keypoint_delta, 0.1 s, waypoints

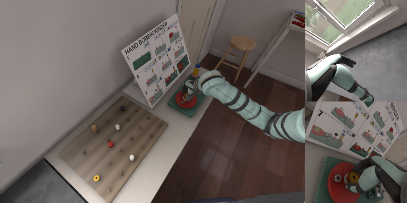R 179 553 461, 1 100 0, -29 0 96, 31, tips 13 17 105, 20 60 105, 5 61 105. L -111 293 -304, 0 100 0, 100 0 8, 81, tips 13 10 103, 18 -89 104, 3 -90 105. Base. Camera 612, 2 79 61, 100 -3 0

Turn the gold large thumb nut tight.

R501500501525500527471500470t500501500i500500500m500500500 L500500499499501501499501501 B500500500
